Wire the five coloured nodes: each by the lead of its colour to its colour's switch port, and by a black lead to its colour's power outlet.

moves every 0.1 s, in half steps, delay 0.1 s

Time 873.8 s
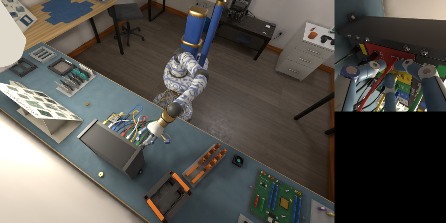C558 R478695320433549444437422506021t500481647i515509647m484509647e565674422

Rm499501500
R496506502
R493510503t500503500i497498500m503499500
R494508501t500505500i495497500m504498500
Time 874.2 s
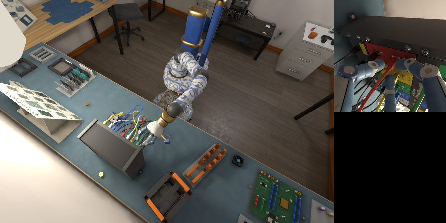C558 R477696321433549444437422506022t500481647i516509647m483510647e565674422

Rt500505500m504497500
R500502500t500505500i499499499m505497500
Rt500505500m505497500
Rt500505500m505497500
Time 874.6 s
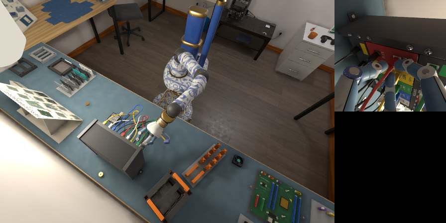C558 R477697321433549444437422506012t500488647i514509647m489506647e565674422

Rt500503500m505497500
Rt500503498i496497498m504498498
Rt500508496i490493495m510495494
Rt500512494i485491492m514492491
Rt500510495i486491493m513493492
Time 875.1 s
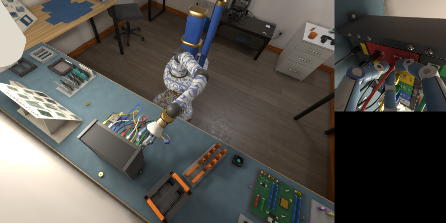C558 R477697321433549444437422506009t500490646i514509647m491505647e565674422

Rt500511495i484490492m514491492
Rt500512494i483489491m515490490
Rt500513493i482488489m517490489
hold
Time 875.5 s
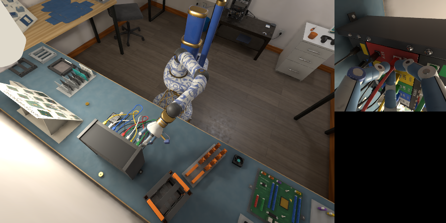C558 R477697321433549444437422507008t500491646i514509647m492506647e565674422

Rt500515491i479487486m520488486
R497502498t500522486i471483479m527484478
R496500495i470482478m528483477
R493502493t500522486
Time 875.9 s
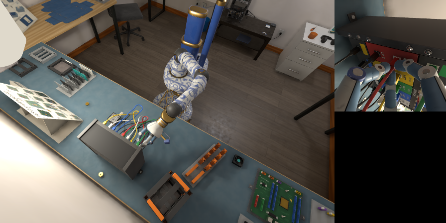C558 R477696320433549444437422507007t500491646i513509647m492506647e565674422

R491504492i471482478m528483477
R490504489
R488504488
R487506487
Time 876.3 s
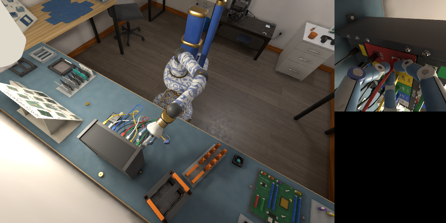C558 R477696320433549444437422507006t500491646i512508647m491505646e564675421

R485506486
hold
hold
hold
R483508485
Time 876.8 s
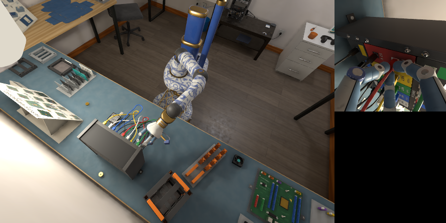C558 R477696320433549444437422507006t500490646i511507646m491504646e563675421

R482510484
R481510481
R481512481
hold
hold
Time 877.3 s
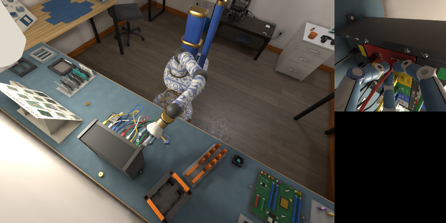C558 R477696319433549444437422506007t500490646i511507646m490503646e563675421

hold
R484510488
R488508493
R492506498
R496504502
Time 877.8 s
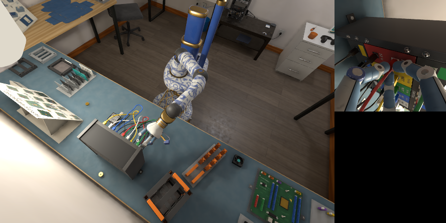C558 R477696319433549444437422507007t500490646i511507646m490503647e564675421

R499502506
R502502508
hold
R500502507
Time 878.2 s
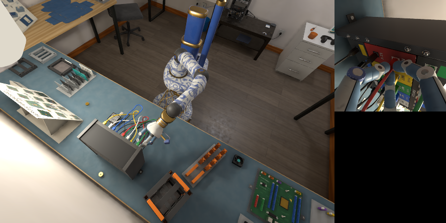C558 R477696320433549443437422507006t500491646i511508646m491505647e565674422

hold
hold
R499500502
R500498500t500514491i480488486m521487484
